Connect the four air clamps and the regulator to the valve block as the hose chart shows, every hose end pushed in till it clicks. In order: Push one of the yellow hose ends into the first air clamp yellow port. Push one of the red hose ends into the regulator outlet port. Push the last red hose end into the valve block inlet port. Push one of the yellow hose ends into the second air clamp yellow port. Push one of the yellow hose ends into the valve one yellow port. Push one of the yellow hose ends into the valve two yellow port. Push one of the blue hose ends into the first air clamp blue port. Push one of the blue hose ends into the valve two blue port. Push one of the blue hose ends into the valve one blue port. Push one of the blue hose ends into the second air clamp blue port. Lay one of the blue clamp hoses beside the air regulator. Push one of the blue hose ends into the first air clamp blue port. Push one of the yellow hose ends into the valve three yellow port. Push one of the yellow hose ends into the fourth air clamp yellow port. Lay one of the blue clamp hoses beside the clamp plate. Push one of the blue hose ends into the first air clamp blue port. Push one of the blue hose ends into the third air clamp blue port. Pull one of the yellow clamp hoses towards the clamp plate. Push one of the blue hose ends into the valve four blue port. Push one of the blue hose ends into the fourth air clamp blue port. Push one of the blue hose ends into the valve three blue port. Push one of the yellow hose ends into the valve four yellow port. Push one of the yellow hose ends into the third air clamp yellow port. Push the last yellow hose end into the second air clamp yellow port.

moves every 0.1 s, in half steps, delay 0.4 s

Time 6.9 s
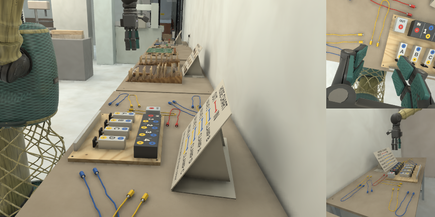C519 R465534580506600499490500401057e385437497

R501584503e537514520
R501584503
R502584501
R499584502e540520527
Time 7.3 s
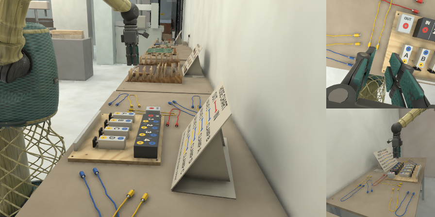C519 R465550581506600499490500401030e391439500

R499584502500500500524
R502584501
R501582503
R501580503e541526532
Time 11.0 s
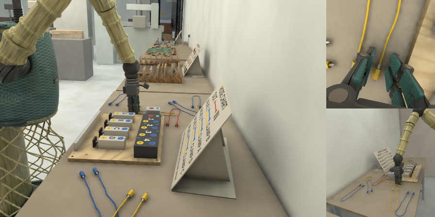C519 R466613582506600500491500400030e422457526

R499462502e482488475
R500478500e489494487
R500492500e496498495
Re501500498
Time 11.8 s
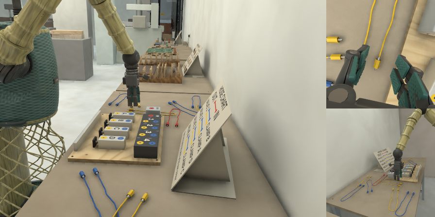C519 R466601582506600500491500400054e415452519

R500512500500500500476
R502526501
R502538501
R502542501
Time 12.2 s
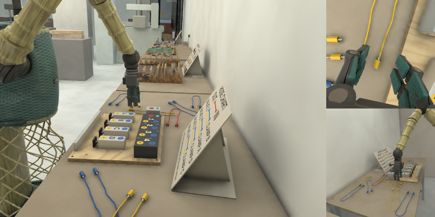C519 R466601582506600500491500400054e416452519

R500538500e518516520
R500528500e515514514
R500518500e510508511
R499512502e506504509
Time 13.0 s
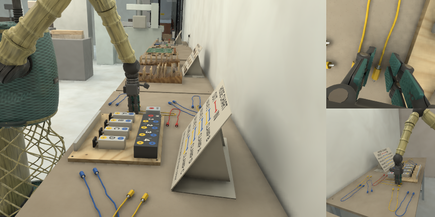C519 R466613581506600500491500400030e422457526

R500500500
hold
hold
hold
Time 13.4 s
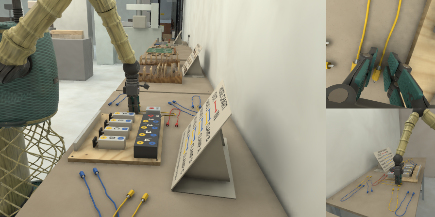C519 R466613582506600500491500400015e422457526

R500486500
R498468499499494497500
R499450495500470493500
R498440487502446489500e467482424
R497442482503434488500e468488403
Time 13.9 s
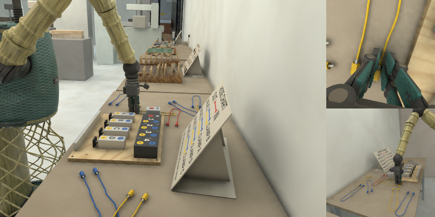C519 R466613582506600500491500400014e422457526

R498452480506430483500e466494402
R494464482509430477500e467500400
R493474481515432476500
R491482476520436475500
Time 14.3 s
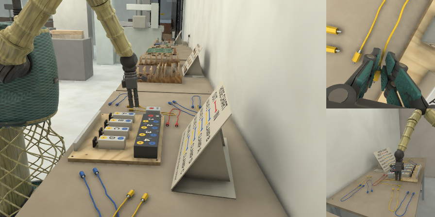C519 R466601579513599504525501403013e414453512

R493492473525438475500e472542370
R494496475526448481500e477554373
R495500478522458487500e483572375
R496502476520464491500e486592370
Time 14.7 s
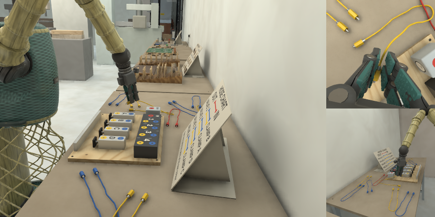C519 R465595576523595520565500424013e409453495

R496506465517470492500e477594376
R494510445511482493500
R488508439507492497500
R484500450502496501500
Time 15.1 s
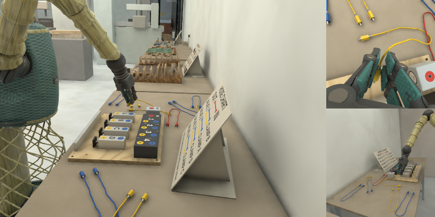C519 R463594570523587544588500453013e404464468

R485492463
R487482471497500501500
R492478479
R494484487497500501500
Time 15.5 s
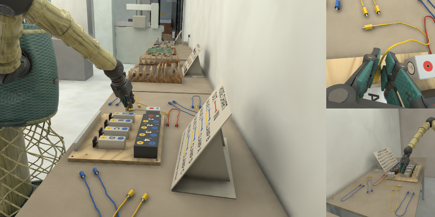C519 R462596559521582553593500463013e397482444

R497486493
R499478497
R492470498500492500500
R481464493500476500500
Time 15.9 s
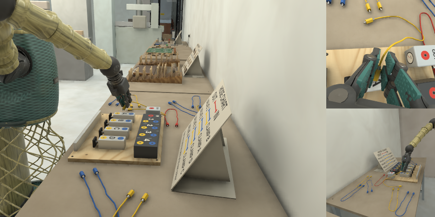C519 R459592553520582553593500464013e389487436

R472472488500464500500e477572449
R465490484500454500500
R466504486502460501500
R476508493502476501500
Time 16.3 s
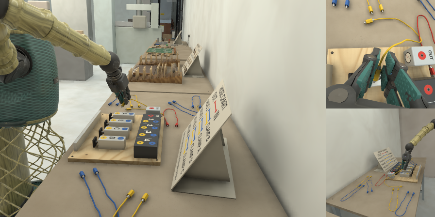C519 R458587552518583553595500468013e385487433

R486508496
hold
hold
hold
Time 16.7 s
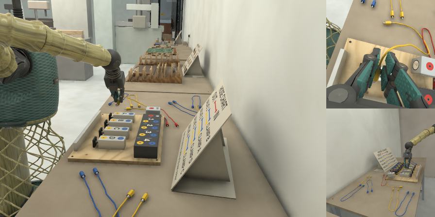C519 R451585548503583556600500496013e381501424

hold
R499486502
R499478509
R500506538
R503544565
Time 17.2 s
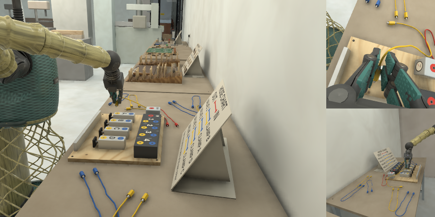C519 R450586548501583556600500497013e381503423

R505564564
R503560542
R498532503503500499500
R496504472e477526472
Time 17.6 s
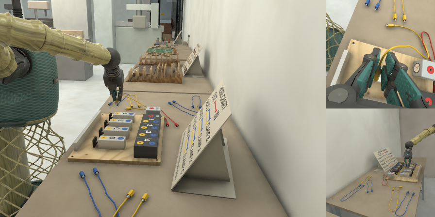C519 R450585551501583556600500497013e383500426

R497486463e464524466
R499480471e470512477
R500484484497500501500e480504487
R501486491
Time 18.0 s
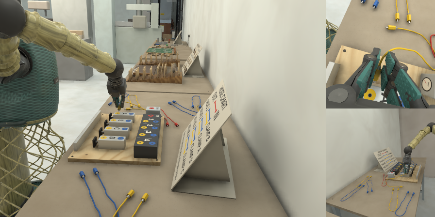C519 R451596560501583556600500498013e394498433

R499478495
R499468497500494500500
R496466491500476500500
R494470482500458500500
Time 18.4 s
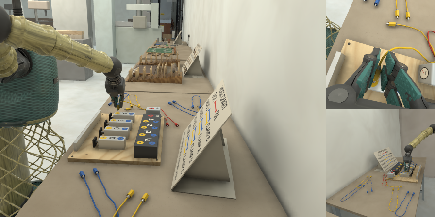C519 R451593553501582557600500498013e388501427

R495490481500462500500
R498508485501478503500
R497510493501490503500
hold
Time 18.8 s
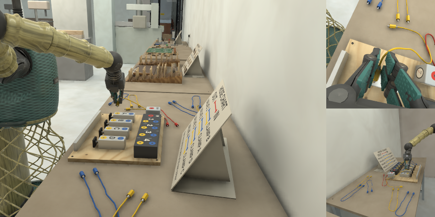C519 R450587552497583556600500505013e386502426

R500500500
hold
hold
hold
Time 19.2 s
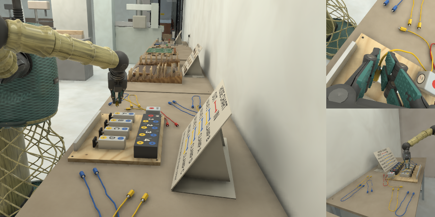C519 R449586548486582555597501524013e387506425

hold
hold
hold
hold
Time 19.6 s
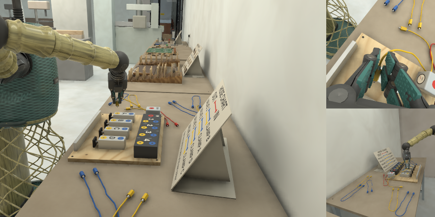C519 R450586548486583555597501524013e387506425

hold
hold
hold
R499484502
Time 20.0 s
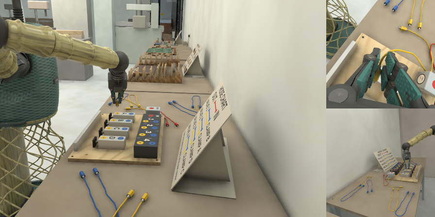C519 R449586548486583555597501524013e387506425

R499476509498504499500
R503506537498522499500
R504544566500538500500e537470532
R507562565503536499500e546472540
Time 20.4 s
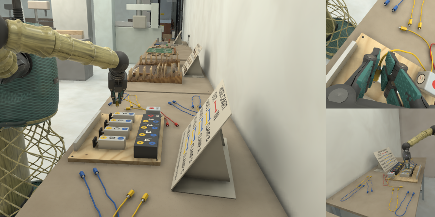C519 R449586548486583555597501524013e387505425

R504558543503524499500
R499534502501514498500
R499506471
R499484464
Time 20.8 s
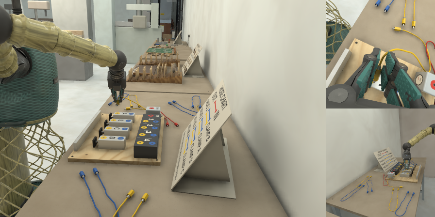C519 R450590557496583556600501506013e393499431

R499482467
R500482481
R498484492
R499478497
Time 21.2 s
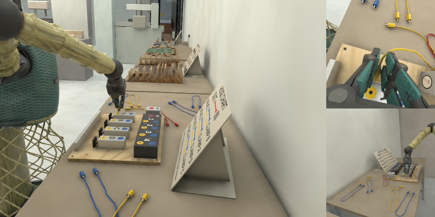C519 R451595558502582557600500498014e392499431

R499470497499494502500
R497466489499476502500
R495472481500460500500
R495490481500464500500
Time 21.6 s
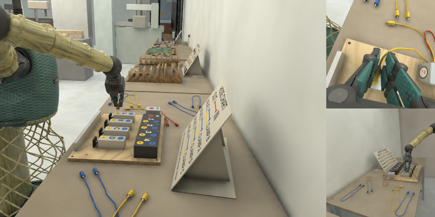C519 R450592553501582556600500498014e387500427

R497508486500476500500
R499508495e507518497
hold
R500500500500500500500
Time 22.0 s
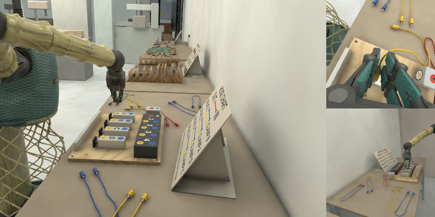C519 R450585550493583556599500513014e386502426

hold
hold
hold
hold
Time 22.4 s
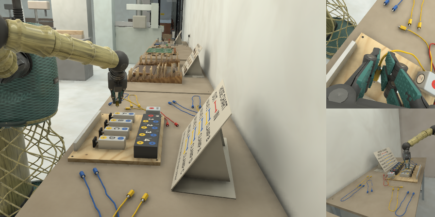C519 R449586548487583554597500524013e387506425

hold
hold
hold
hold
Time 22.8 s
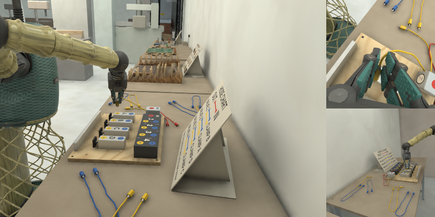C519 R450586548486583554597500524013e387506425

R500486500
R505470499498500499500
R536456494488502497500
R572452490477502495500
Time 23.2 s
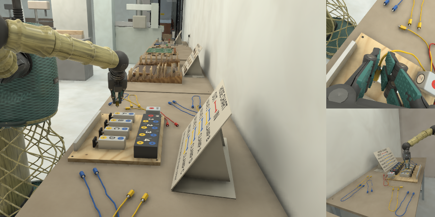C519 R450586548487583554597500524013e387506425

R604462486471502494500
R624478482469504493500e565434577
R631490477469504493500e570448581
R632498475469506493500e571456583
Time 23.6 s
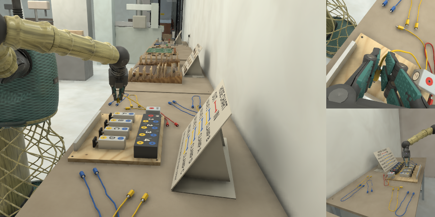C519 R455579547488586550597500523013e389498430

R632500475471506494500e570464585
R630504476472506492500e571474588
R624516477475504492500e570488585
R614534478478504494500e570504578
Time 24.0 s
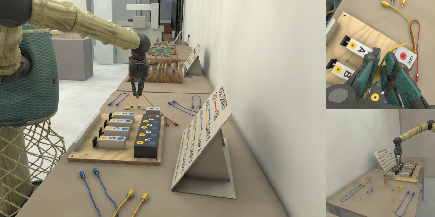C519 R477575543492594533598501521013e400489442

R588558483484504495500e561518558
R559578487490502496500e549530539
R537586492495502497500e539536524
R526588495e534540514
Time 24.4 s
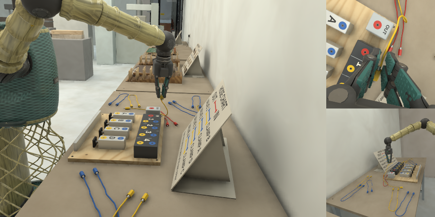C519 R508577537497599513598501517013e419484464

R519586495e531542510
R515580498e527540509
R510562499e521530508
R503542499e512518503
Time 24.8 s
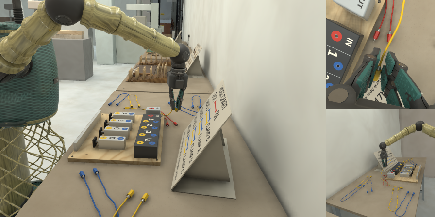C519 R519591535498600507599501516013e426490469

R499524502e506510501
R499514502498500499516e503506502
hold
hold
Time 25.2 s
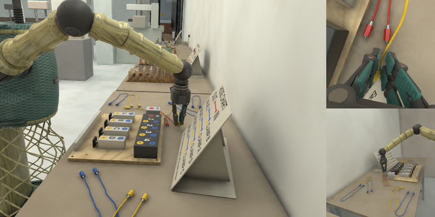C519 R523607534498600506599501516014e432498471

hold
R500496500
R500486500
R499470502
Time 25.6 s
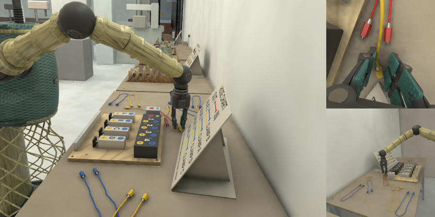C519 R523611534499600506599500516030e433499472

R497454501
R499448502
R500466500
hold
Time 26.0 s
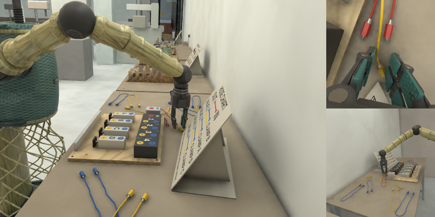C519 R523610534499600506599500516030e433499472

hold
hold
R499500502500492500500
R496500502500482500500
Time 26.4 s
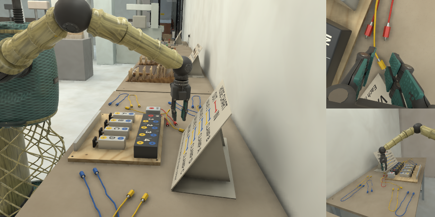C519 R523601534499600506599500516030e431494471

R496504500500466500500e501518487
R497504498500452500524
R498506496502444501500
R495506497500442500500
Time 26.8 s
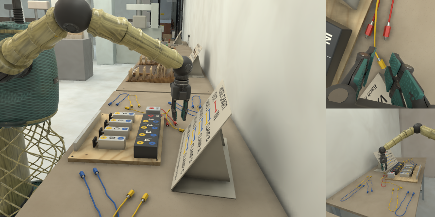C519 R523601534499600506598500520030e431495471

R495506497500442500500
R497502498500446500500e503522488
R498504496500460500500
R498504496500474500500
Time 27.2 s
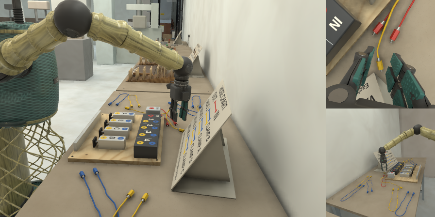C519 R522602533497600505587500548044e431499469

R499500497500488500500
hold
hold
hold
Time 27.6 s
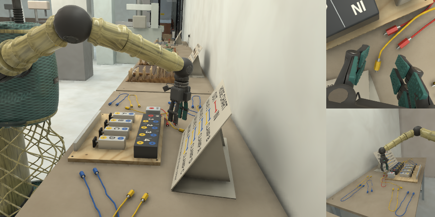C519 R521603532495600504563500578054e432503467

R499510502500500500476
R499522502
R499536502
R497540501
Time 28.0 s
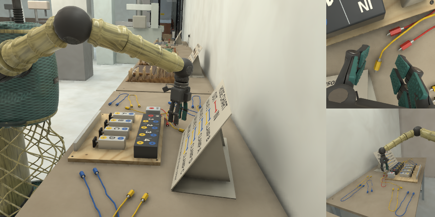C519 R521603532495600503559500581054e432503466

R497536501
R499524502
R499516502
R499510502
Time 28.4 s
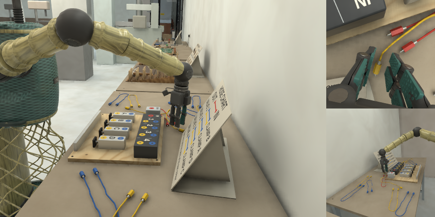C519 R521610532495600503559500581030e433506467

hold
R500502500
R500502500500500500478
hold
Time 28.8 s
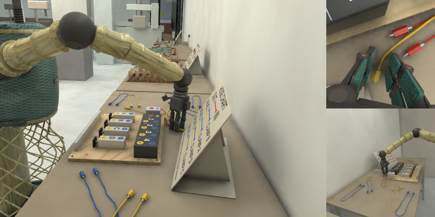C519 R521614532495600503559500581030e434507467

hold
hold
hold
hold
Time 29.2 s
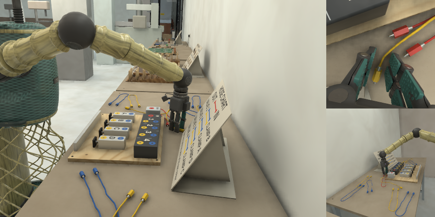C519 R521614532495600504559500581024e434507467

R499488502
R496468502500502500500e491490495
R484432511502510501500e478470489
R464402520502520504500e468448487
R450384528504528505500e460436485
R441382532505534508500e455440482
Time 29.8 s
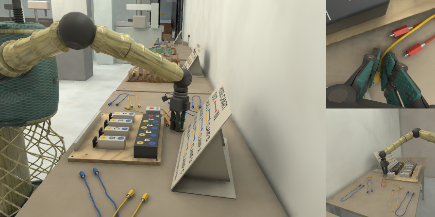C519 R521614532495600503559500581013e434507467

R427396540510540511500
R412416545517544515500
R397440550523546516500
R386462552528548515500
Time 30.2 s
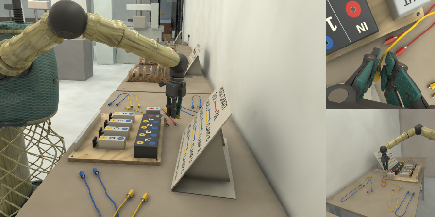C519 R514595536494600506569499572013e427497464

R381482554534550514500e431510425
R381494554537548513500e430522419
R383504550536544510500e430524427
R388516549531540507500e435522434
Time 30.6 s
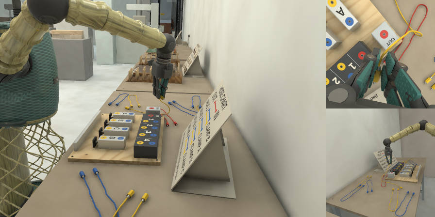C519 R496577545490598520588499547013e415487457

R407540541524530503500e458522458
R429564532515518502500e485518479
R449580523508508502500
R463584515
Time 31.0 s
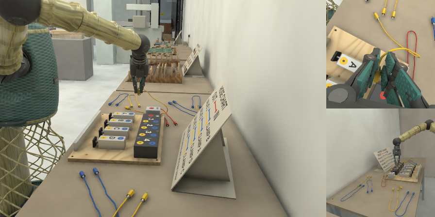C519 R471575556494589546599499514013e400489442

R472570499
R478552482
R487526468
R495502462
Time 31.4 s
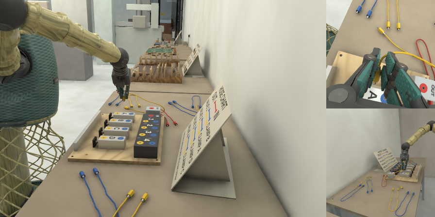C519 R454590564501582557600501498013e398493438

R499484467
R498482468
R500484474
R500486481496500500500
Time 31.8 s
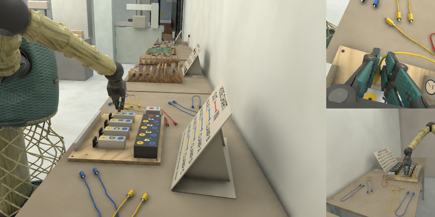C519 R451599560501582557600500498013e396496435

R500480493
R499472497
R498464487497500501495
R496468479e470506480
